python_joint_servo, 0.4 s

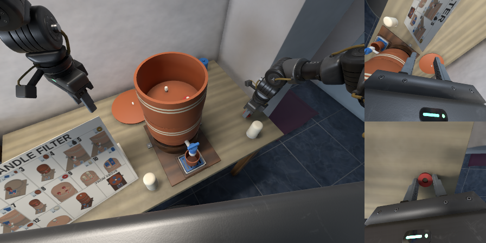R joints 80 38 -126 71 -41 5 -87, 574 -393 15, 10 7 -99, 57 -82 0, 35. L joints 123 30 -118 120 -67 19 -43, 460 220 332, 0 0 -100, 64 76 0, 45. Torso joints 735. Base. Head -7 57. Camera 119 -9 717, 54 -7 -84, -13 -99 0
right.servo_j([1.404, 0.669, -2.196, 1.236, -0.710, 0.086, -1.524])
right.gripper.move(0.035)
left.servo_j([2.138, 0.527, -2.068, 2.098, -1.169, 0.328, -0.757])
left.gripper.move(0.045)
torso.move(0.735)
base.move(0.000, 0.000, 0.000)
head.move(-0.131, 1.000)

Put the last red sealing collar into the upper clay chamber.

right.servo_j([1.528, 0.730, -2.178, 1.373, -0.813, 0.072, -1.486])
right.gripper.move(0.031)
left.servo_j([2.139, 0.528, -2.068, 2.099, -1.168, 0.328, -0.757])
